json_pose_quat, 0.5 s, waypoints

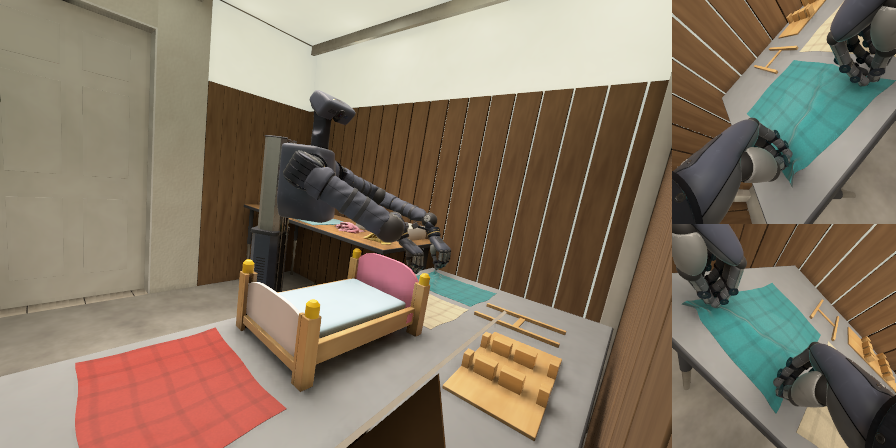R 479 101 38, 0 0 -100, 93 -37 0, 0, tips 12 43 125, 23 52 125, 4 59 125, -13 51 121, -28 53 109. L 592 244 38, 0 0 -100, -61 79 0, 0, tips 16 -53 121, 22 -60 125, 4 -49 123, -13 -52 122, -28 -54 109. Base. Camera 376 -1168 390, -18 97 -16, 97 20 13
{"right": {"position": [0.479, 0.101, 0.038], "rotation": [0.002, 0.829, 0.559, 0.000], "gripper": 0.000, "thumb": [0.012, 0.043, 0.125], "index": [0.023, 0.052, 0.125], "middle": [0.004, 0.059, 0.125], "ring": [-0.013, 0.051, 0.121], "little": [-0.028, 0.053, 0.109]}, "left": {"position": [0.592, 0.244, 0.038], "rotation": [0.000, 0.325, -0.946, 0.001], "gripper": 0.000, "thumb": [0.016, -0.053, 0.121], "index": [0.022, -0.060, 0.125], "middle": [0.004, -0.049, 0.123], "ring": [-0.013, -0.052, 0.122], "little": [-0.028, -0.054, 0.109]}, "base": [0.000, 0.000, 0.000]}

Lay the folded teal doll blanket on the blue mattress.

{"right": {"position": [0.494, 0.086, 0.044], "rotation": [0.002, 0.827, 0.563, 0.000], "gripper": 0.075, "thumb": [0.014, -0.003, 0.125], "index": [0.022, 0.096, 0.125], "middle": [0.004, 0.092, 0.126], "ring": [-0.012, 0.092, 0.122], "little": [-0.030, 0.095, 0.107]}, "left": {"position": [0.608, 0.231, 0.044], "rotation": [0.000, 0.329, -0.944, 0.001], "gripper": 0.096, "thumb": [0.014, 0.013, 0.123], "index": [0.022, -0.106, 0.124], "middle": [0.004, -0.106, 0.126], "ring": [-0.013, -0.100, 0.123], "little": [-0.029, -0.101, 0.104]}}
